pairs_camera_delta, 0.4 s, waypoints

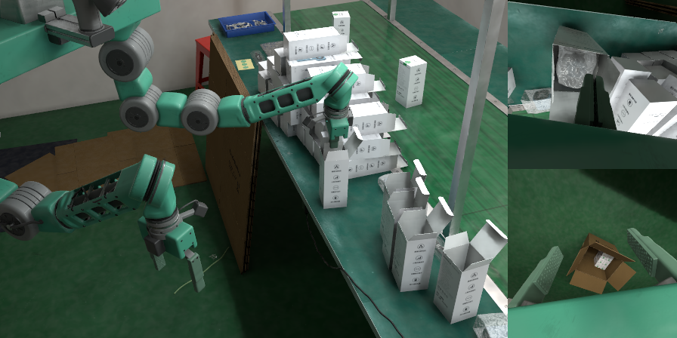R -154 215 1188, 12 80 58, 78 29 -56, 104. L 226 -63 1646, 4 65 75, -10 -75 66, 1. Base. Camera 1096, -5 -81 -58

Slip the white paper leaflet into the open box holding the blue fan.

R: position x=+0 y=+0 z=+0 | L: position x=+0 y=+0 z=+1 rotation rx=+0.0 ry=+0.1 rz=-0.1 grip=+11 | base forward=+0 left=+0 turn_left=+0.0
